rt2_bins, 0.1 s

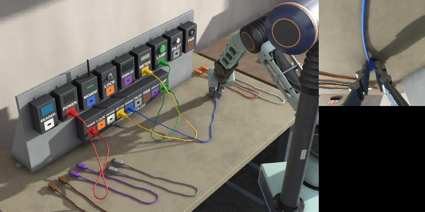R 681 178 25, 58 -3 -81, 5 100 0, 15. Base. Camera -1042 616 1209, 81 -9 -58, -12 -99 0

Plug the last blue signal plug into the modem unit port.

0 127 128 131 128 128 128 255 128 128 128
